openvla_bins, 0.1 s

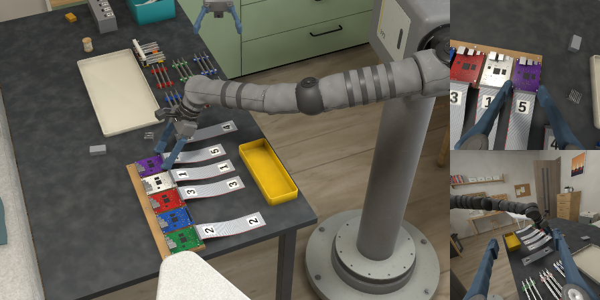R -23 -388 1983, -1 75 -66, -100 1 3, 124. L -186 20 1876, -46 75 47, -37 -64 67, 60. Camera 1365, -3 -71 -70

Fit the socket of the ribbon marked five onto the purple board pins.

128 128 128 128 128 128 255 128 128 128 128 128 128 86
